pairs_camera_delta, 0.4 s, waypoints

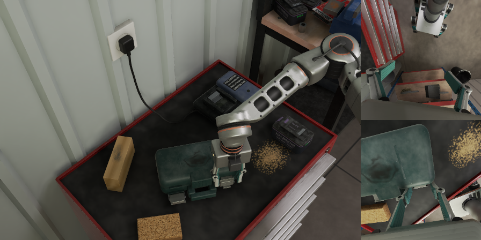R 144 179 1183, 4 62 78, 98 -18 9, 58. L 331 439 648, 3 62 79, 42 70 -57, 144. Camera 1109, -3 -62 -78

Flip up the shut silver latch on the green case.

R: position x=+0 y=+0 z=+0 grip=-24 | L: position x=+0 y=+0 z=+0
